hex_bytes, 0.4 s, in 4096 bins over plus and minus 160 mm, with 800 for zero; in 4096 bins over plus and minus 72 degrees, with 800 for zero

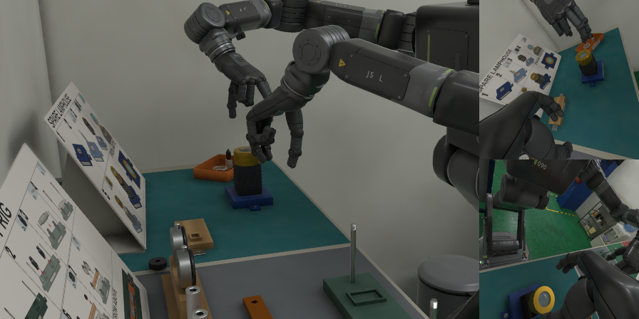R 11 277 1258, 0 100 -1, 80 0 -60, 77, tips 14 1 124, 25 93 125, 6 94 125, -10 41 60, -22 40 55. L 56 297 991, 0 100 0, 73 0 -68, 43, tips 15 -17 124, 23 -76 125, 6 -76 125, -10 -40 66, -22 -40 60. Base. Camera 471, -1 29 96, 100 4 0

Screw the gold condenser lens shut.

89B8066958048077F52978008008008008008008077EA8018017F782B8047F48338047FE7FE8008008008D2800800800800800800800800800800800800800800800800800800
